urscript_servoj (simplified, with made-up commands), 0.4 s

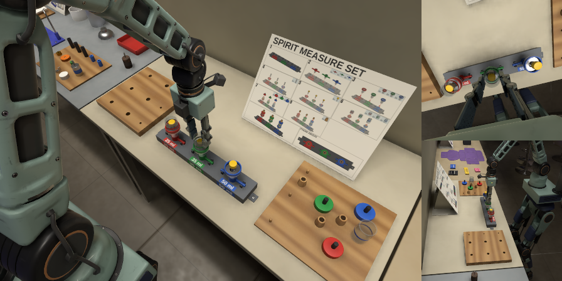R joints -8 22 -4 120 2 38 10, 441 29 984, 1 0 -100, -14 -99 0, 39. Torso joints 422. Base. Camera 72 -305 1587, 48 39 -78, 56 -83 -6
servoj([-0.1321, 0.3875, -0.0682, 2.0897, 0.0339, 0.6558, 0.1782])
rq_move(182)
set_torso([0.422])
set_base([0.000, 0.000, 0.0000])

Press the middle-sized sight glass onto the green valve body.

servoj([-0.1326, 0.3769, -0.0684, 2.0895, 0.0320, 0.6738, 0.1779])
rq_move(199)
